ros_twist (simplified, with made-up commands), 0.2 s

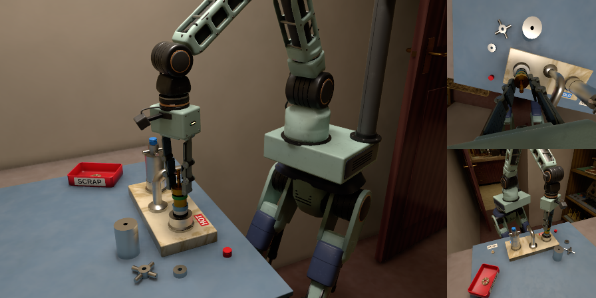R 490 -38 161, 0 0 -100, 18 -98 0, 33. Base. Camera 992 601 581, -66 -65 -39, -70 71 0

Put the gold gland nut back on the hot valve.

twist: {linear: {x: 0.000, y: 0.000, z: 0.000}, angular: {x: -0.01, y: -0.01, z: 0.01}}
gripper: {position: 0.046}
cmd_vel: {linear: {x: 0.000, y: 0.000}, angular: {z: 0.00}}
